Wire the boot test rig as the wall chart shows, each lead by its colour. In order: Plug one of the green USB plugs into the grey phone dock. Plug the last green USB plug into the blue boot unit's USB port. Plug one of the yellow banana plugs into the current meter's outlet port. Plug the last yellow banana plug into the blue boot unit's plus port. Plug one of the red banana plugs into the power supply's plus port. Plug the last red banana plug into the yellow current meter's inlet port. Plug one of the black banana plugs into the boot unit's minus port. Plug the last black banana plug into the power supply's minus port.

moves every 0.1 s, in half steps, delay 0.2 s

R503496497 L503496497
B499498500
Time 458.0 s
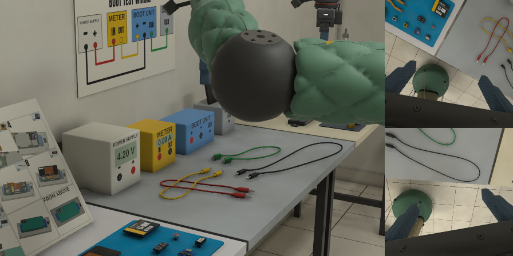C516 R592576698500600500520500598110e719523702 L509568574500600500520500598110e522542451

B498492500
B495485500
L503498503 B493477500
B491470500
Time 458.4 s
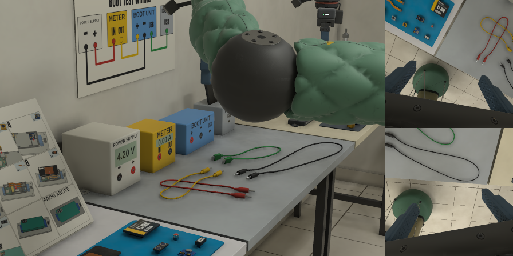C516 R593575699500600500520500598110e720523703 L510568575500600500520500598110e522542452

B489463499
B487459499
B486456500
B486454500
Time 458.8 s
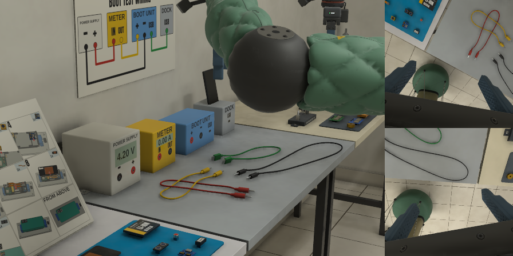C516 R600576713500600500520500598110e726522715 L517568589500600500520500598110e528542465

B486453499
B486455499
B486457499
B488461499
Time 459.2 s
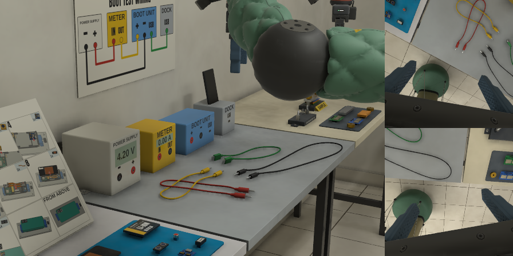C516 R610576730500600500520500598110e736523732 L527568607500600500520500598110e538542482

B490465500
B491472500
B493479499
B496487499
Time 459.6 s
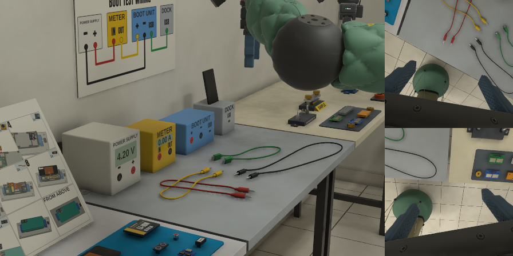C516 R619576745500600500520500598110e744523748 L535568622500600500520500598110e546542497

B498494500
hold
hold
hold
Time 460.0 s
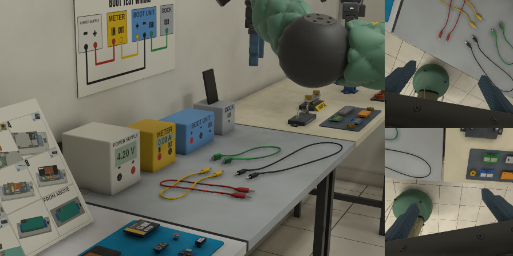C516 R621576749500600500521500598110e748523754 L538568626500600500521500598110e550542503

hold
R494506498497502503460 L501506508500496500460e501486511
R480516493493504508460 L494520516500490500460e501476520
R457532486487506512460 L486542531500482500460e500494537
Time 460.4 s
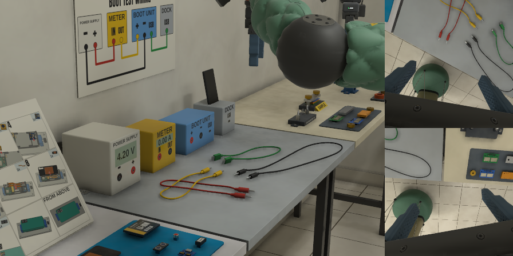C516 R621576749500600500521500598110e748523754 L538569626500600500520500598110e550542503

R438544483483508517500 L480562544500476500460
R422558480477512523460 L474576557500470500460
R415566476475516526461 L473586564502464501460
R413564474475516526500 L474584565502464501477
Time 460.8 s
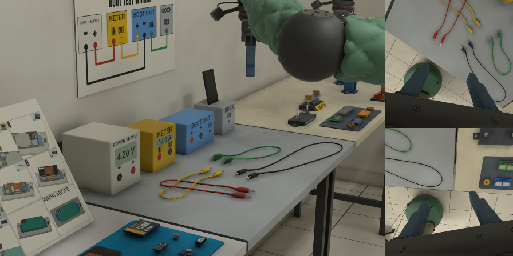C516 R610584747490599489525513596059e744529756 L534579634501600499506501600056e550541508

R412564473475518529500 L476586564502464501500
R410564475476518530500 L474586565502464501500
R413566474476520530500 L474588565500464503500
R410568475475522529500 L472588568500464503500
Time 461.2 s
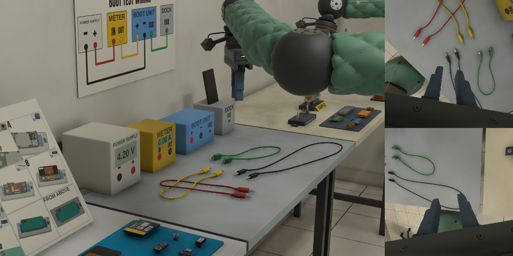C516 R591599742469591474532536588031e736540759 L528598649501600500479501598022e550549522

R412566476476522527500 L472588568502464501500
R416562477479522527500 L473586567502464501500
R423554478482520527500 L473586567502464501500
R441544483484516521500 L474576563502468501500
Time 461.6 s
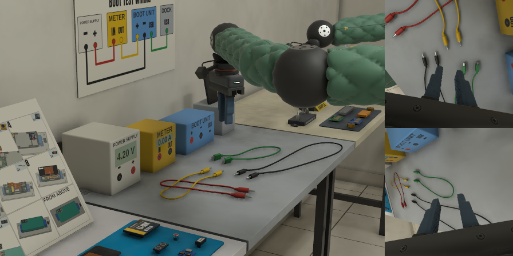C516 R572614738448578465535557574031e728553761 L522618664501600499454501589022e553559538

R454532486488514516500 L478568558502474501500
R468520488494510510500 L479552551500484503500
R483510493496506507500 L483536541500492503500
R493502496 L488520529
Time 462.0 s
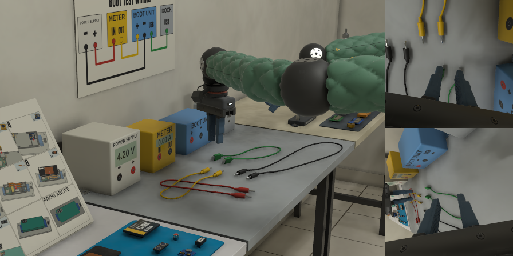C516 R559624735434566464535569563031e721564761 L516635677501600499436501577022e560568557

L494510516
L498502506
hold
hold
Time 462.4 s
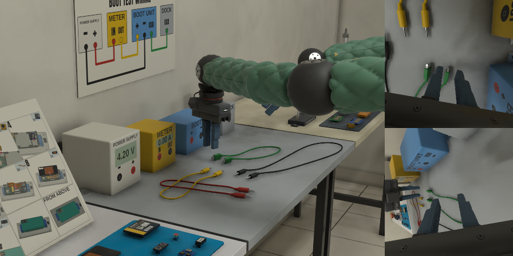C516 R557625734432564464534571562031e720567761 L514640683500600499434501575022e565570567

hold
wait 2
R503492497 L504494498
L505492497
hold
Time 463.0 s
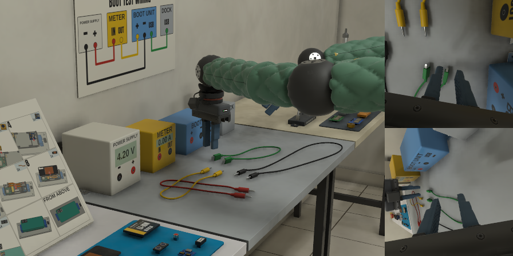C516 R558625734432564464534571562031e720567761 L513640684500600499434500575022e565570568

R503496497
hold
hold
L503502497
L503508497503496500500
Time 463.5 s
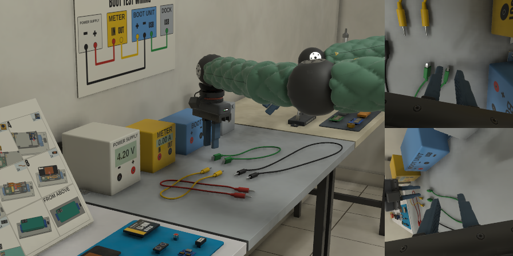C516 R558625734432564464534571562031e720567761 L514639684500600499434500575022e565570567

L503520497
L501532496500496500500
L501536498500496500500
L501528498
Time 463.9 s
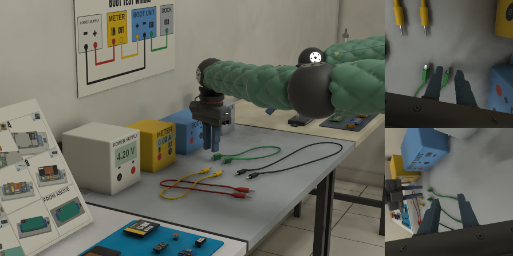C516 R558625734432564464534571562031e720567761 L514643683500600500433500574022e565572567

L504520498
L503512497
L503504497
hold
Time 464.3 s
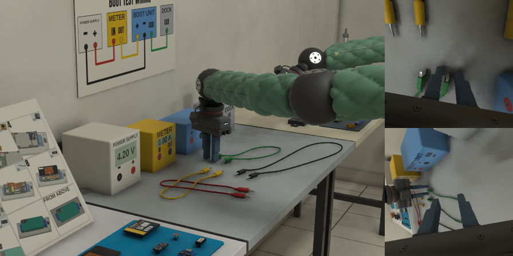C516 R558625734432564464534571562031e720567761 L514650684500600500432500573022e566575568

hold
L501496496502500501491
hold
L501496498500500500500
hold
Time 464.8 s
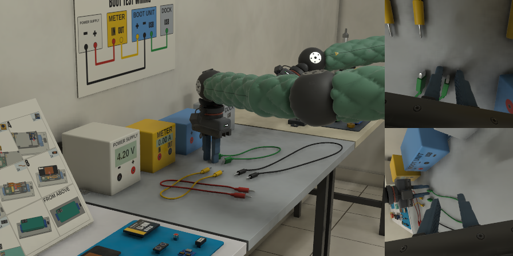C516 R558625734432564464534571562031e720567761 L514650683500600501432500573022e566576568

hold
L501496496500500500487
hold
hold
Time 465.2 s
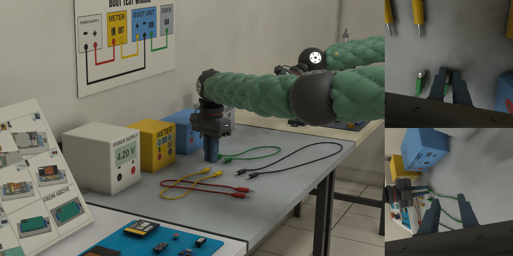C516 R558625734432564464534571562031e720567761 L514650684500600500432500573013e566576568

hold
L504480501
L506464505502502501500
L512446516505510504500
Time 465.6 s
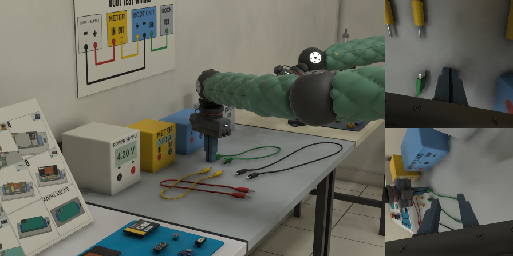C516 R558625734432564464534571562031e720567761 L514650684500600500432500573003e566576568

L520442528512520508500
L527454545521538513500
L532470560530556518500
L536484569538564517500
